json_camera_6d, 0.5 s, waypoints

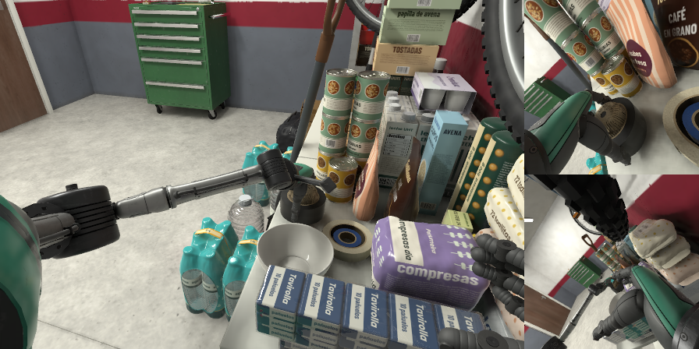R 172 92 249, -75 -25 61, 66 -39 64, 96, tips 15 -12 123, 21 106 124, 4 106 125, -13 107 122, -28 104 102. L 102 62 786, 11 70 70, -42 67 -61, 96, tips 16 12 123, 24 -106 124, 6 -107 125, -10 -40 66, -22 -39 60. Camera 507, 0 -85 -52
{"right": {"position": [0.172, 0.092, 0.249], "rotation": [-0.080, -0.886, -0.456, 0.659, -0.391, 0.643], "gripper": 0.096, "thumb": [0.015, -0.012, 0.123], "index": [0.021, 0.106, 0.124], "middle": [0.004, 0.106, 0.125], "ring": [-0.013, 0.107, 0.122], "little": [-0.028, 0.104, 0.102]}, "left": {"position": [0.102, 0.062, 0.786], "rotation": [0.899, 0.227, -0.375, -0.423, 0.672, -0.608], "gripper": 0.096, "thumb": [0.016, 0.012, 0.123], "index": [0.024, -0.106, 0.124], "middle": [0.006, -0.107, 0.125], "ring": [-0.010, -0.040, 0.066], "little": [-0.022, -0.039, 0.060]}}

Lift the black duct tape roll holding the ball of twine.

{"right": {"position": [0.172, 0.092, 0.250], "rotation": [-0.081, -0.886, -0.457, 0.659, -0.391, 0.642], "gripper": 0.096, "thumb": [0.015, -0.012, 0.123], "index": [0.021, 0.106, 0.124], "middle": [0.004, 0.106, 0.125], "ring": [-0.013, 0.107, 0.122], "little": [-0.028, 0.104, 0.102]}, "left": {"position": [0.102, 0.060, 0.785], "rotation": [0.899, 0.227, -0.375, -0.423, 0.670, -0.609], "gripper": 0.078, "thumb": [0.015, -0.003, 0.124], "index": [0.024, -0.091, 0.126], "middle": [0.007, -0.095, 0.125], "ring": [-0.010, -0.040, 0.066], "little": [-0.021, -0.039, 0.060]}}
